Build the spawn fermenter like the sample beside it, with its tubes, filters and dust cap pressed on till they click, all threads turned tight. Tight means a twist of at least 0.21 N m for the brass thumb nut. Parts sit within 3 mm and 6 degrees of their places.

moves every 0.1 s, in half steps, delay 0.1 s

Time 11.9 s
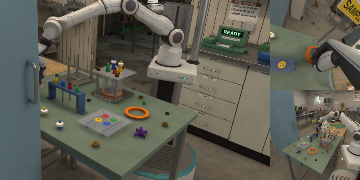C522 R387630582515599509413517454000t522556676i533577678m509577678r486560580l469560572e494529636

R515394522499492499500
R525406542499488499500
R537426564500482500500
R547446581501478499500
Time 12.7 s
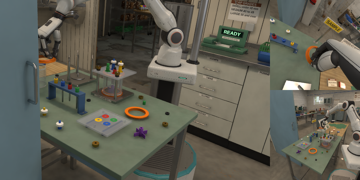C522 R402604610510599511430515431000t522556676i534578678m509577678r486561579l469560572e511503653

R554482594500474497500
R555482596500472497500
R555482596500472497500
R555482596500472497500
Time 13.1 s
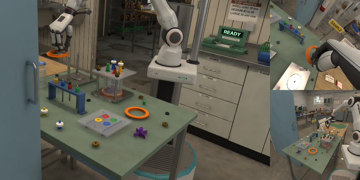C522 R412601628508599513443515419000t522556676i534577678m509577678r486561579l469560572e518498660

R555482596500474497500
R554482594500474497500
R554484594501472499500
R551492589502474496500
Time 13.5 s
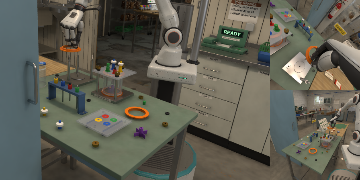C522 R425596651503599513463514408000t522556676i534578678m509577678r486561579l469560572e527492669

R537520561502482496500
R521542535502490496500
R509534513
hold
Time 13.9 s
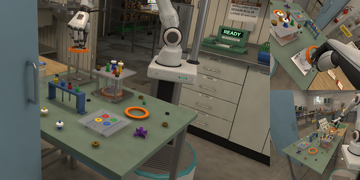C522 R430602660504599514471514405000t522556676i534577678m509577678r486561579l469560572e527492672

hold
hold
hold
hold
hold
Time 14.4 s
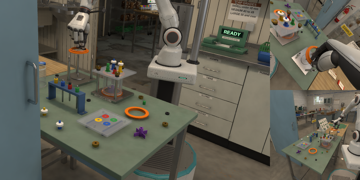C522 R430602660504599514471515405000t522556676i534577678m509577678r486561579l469560572e526493672

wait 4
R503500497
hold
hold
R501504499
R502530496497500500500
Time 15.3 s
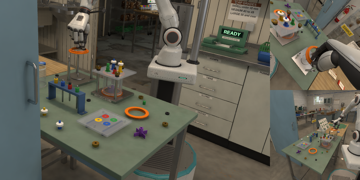C522 R430602660504599514471515405000t522556676i534577678m509577678r486561579l469560572e526493672

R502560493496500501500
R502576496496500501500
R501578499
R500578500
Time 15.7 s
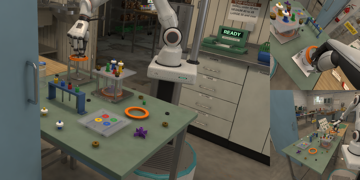C522 R430618659505599512471513405000t522556676i534577678m509577678r486561579l469560572e519496673

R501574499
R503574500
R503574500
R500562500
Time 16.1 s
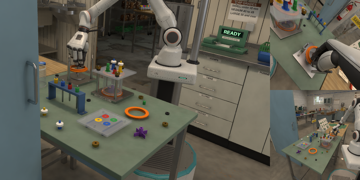C522 R430635659505599512471513405000t522556676i534577678m509577678r486561579l469560572e512502674

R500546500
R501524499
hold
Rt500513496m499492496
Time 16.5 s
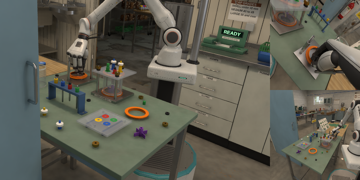C522 R430641658504599512471512405000t522556676i534577678m509577678r486561579l469560572e508504674

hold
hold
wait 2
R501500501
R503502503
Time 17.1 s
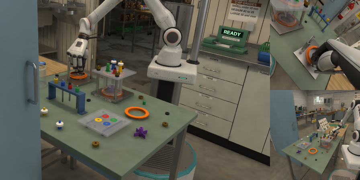C522 R430641659504599512471512405000t522556676i534577678m509577678r486561579l469560572e509504674

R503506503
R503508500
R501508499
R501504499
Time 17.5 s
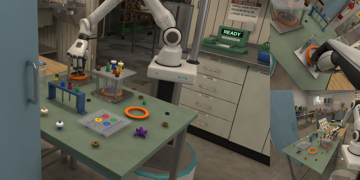C522 R430643659504599512471512405000t522556676i534577678m509577678r486561579l469560572e508505675

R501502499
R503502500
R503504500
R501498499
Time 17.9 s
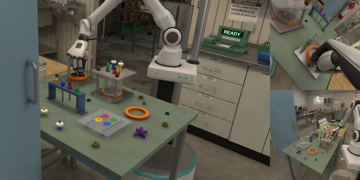C522 R430643659504599512471512405000t521556676i534577678m509577678r486561579l469560572e508505675

R503498500
hold
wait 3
Rt501509497i499496498m499495497
R500496500499498499500t500503499i500499499m500498499
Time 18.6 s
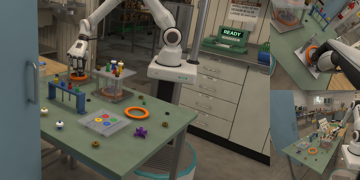C522 R430643659504599512471512405000t522556676i534577678m509577678r486561579l469560572e508505675

Rt500499500i500501500m500501500
R500496500t500499500i500501500m500501500
R503496500t500498500i500502500m500502500
Rt500498500i500502500m500502500
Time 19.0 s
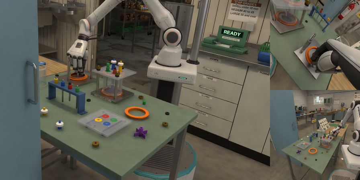C522 R430643659505599511472512405004t522554677i534579678m509579678r486561579l469560572e507505675

Rt500498500i500502500m500502500
Ri500501500
R501496499t500499500
R501476499m500501500
R501452499
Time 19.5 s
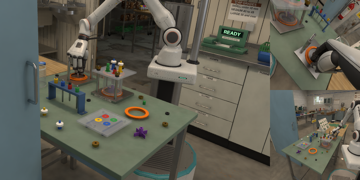C522 R430642659505599511472512405008t521552677i534581677m509581678r486561579l469560572e508505675

R501428499t500499500r500500504l501498505
R503414500i500501500r500498506l500498504
R503400500r500497510l500497508
R503392500l500499505
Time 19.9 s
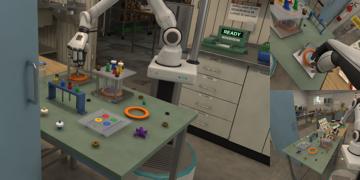C522 R430626659504599511472512405009t521551677i534581677m509582678r486559584l469558576e517498674

R501388499r499501505l501500504
R504390496501502499500r500500503l501500502
R512396484500504500500r500500503l501500502
R521404467499506499500r500499502l500500502
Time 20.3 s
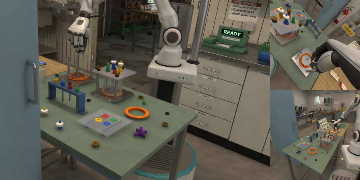C522 R430603659503599511471512405009t521551677i534582677m509582678r486558592l469556582e528492672

R537434442499512499500r500499502l500500502
R549464420500516500500i500500501r500499501
R556492410500518500500l501499501
R558506406499520501500l501499501
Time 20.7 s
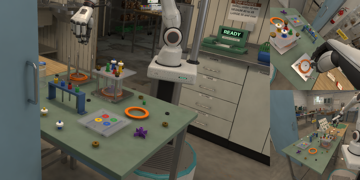C522 R437591648504599511464511408010t521551677i534582678m509582678r486557594l469556584e539487668

R558514406497520503500
R556514408497518503500
R558514409497518503500
R559514408496518501500
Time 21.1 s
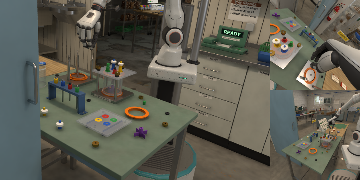C522 R450594625504599510449511415009t521551677i534582678m509582678r486557594l470555585e555484665

R558514409497518503500
R555516409497520503500
R556516408497520503500
R556514410497518503500
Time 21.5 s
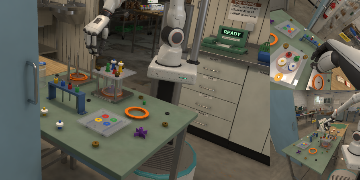C522 R461597607504600508438509422009t521551677i534582678m509582678r486557594l470555585e561483665

R550512416496516501500
R547510424496514501500
R544512430496514501500
R543510431497516503500
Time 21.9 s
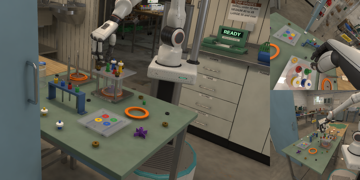C522 R473600587503600507428507431009t521551677i534582678m509582678r486557594l470555585e563483665

R543510431499516501500
R541510430497514500500
R543512428497514500500
R546514426496516501500
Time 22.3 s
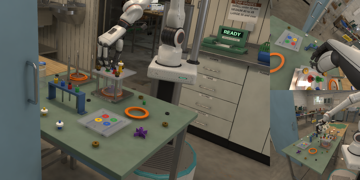C522 R482603572503600506421506440009t521551677i534582678m509582678r486557594l470555585e561483660

R552512417496518501500
R555514412499520501500
R555514409499520501500
R556516408496520501500
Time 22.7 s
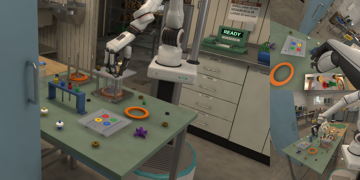C522 R494606554502600505413504451009t521551677i534582678m509582678r486557594l470555585e557485648

R555514409496518501500
R555514409499518501500
R555514409499518501500
R556516410497518500500
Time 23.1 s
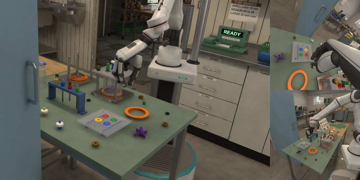C522 R504609536501600503407502463009t521551677i534582678m509582678r486557594l470555585e557489636

R555514412496518501500
R553518413496518501500
R553534416497518500500
R546552426499514501500
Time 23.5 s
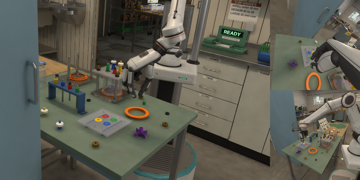C522 R518614513500600501402500479009t521551677i534582678m509582678r486557594l470555585e560501613

R532574446499510501500
R521588467497506500500
R508586488
R500564497497500500500
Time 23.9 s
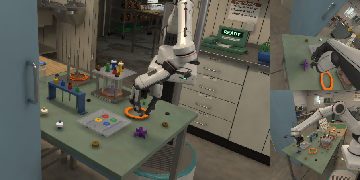C522 R524628503499600502401500486009t521551677i534582678m509582678r486557594l470555585e562512602

R497530503
R498506504
hold
hold
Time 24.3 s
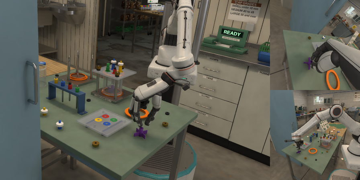C522 R524637503499600501401499486009t521551677i534582678m509582678r486557594l470555585e562515598

hold
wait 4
R497498503
hold
hold
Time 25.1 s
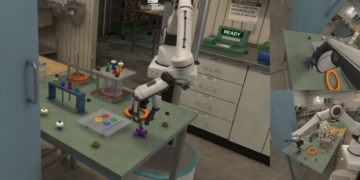C522 R524637503499600501401499486009t521551677i534582678m509582678r486557594l470555585e562515598

hold
Rt500496500i500504500m500504500
Rt500491500i500509500m500510500
Rt500491500i500510500m500510500
Ri500506500
Rt500497500
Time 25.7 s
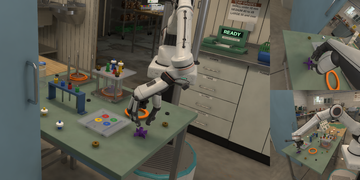C522 R524637503499600501401499486027t521543677i534591678m509591678r486557594l470555585e562515598

hold
R500498503500496500500
R497498503500484500500
R496496501499474499500
